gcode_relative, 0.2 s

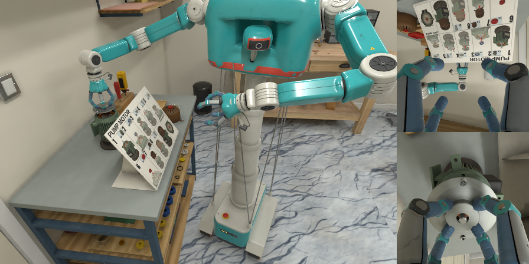R 413 -597 1037, 1 0 -100, 61 79 0, 38, tips 0 -26 122, 26 0 122, 0 25 123, -26 0 122. L 415 -54 1131, 1 -91 -42, 71 30 -63, 70, tips 0 42 123, 42 0 123, 0 -41 123, -42 0 123. Base. Camera 1059 257 1528, -73 -40 -56, -46 89 -3

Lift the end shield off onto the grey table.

T1 G91 G1 X-6.0 Y-1.3 Z28.7 A0.0 B0.0 C0.0 S23.2
T2 G91 G1 X0.0 Y0.0 Z0.0 A0.0 B0.0 C0.0 S70.5
